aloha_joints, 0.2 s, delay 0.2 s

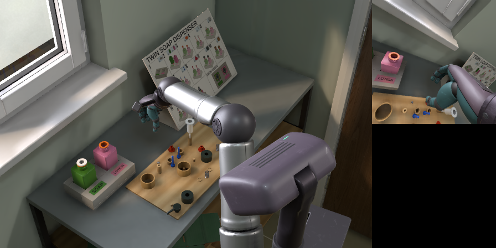R joints 57 35 21 78 -6 33 -9, 546 -397 179, 0 1 -100, 87 -50 0, 44, tips 15 17 124, 24 76 125, 7 76 125, -10 40 66, -21 39 59. Torso joints 607. Base. Camera -155 716 1354, 34 -66 -67, -89 -45 -1
[0.988, 0.608, 0.362, 1.359, -0.113, 0.576, -0.152, 0.46, 0.015, 0.017, 0.124, 0.024, 0.076, 0.125, 0.007, 0.076, 0.125, -0.010, 0.040, 0.066, -0.021, 0.039, 0.059, 0.607, 0.000, 0.000, 0.000]

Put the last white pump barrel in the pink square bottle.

[1.142, 0.674, 0.356, 1.247, -0.073, 0.628, -0.243, 0.46, 0.015, 0.017, 0.124, 0.024, 0.077, 0.125, 0.007, 0.076, 0.125, -0.010, 0.040, 0.066, -0.021, 0.040, 0.059, 0.606, 0.000, 0.000, 0.000]
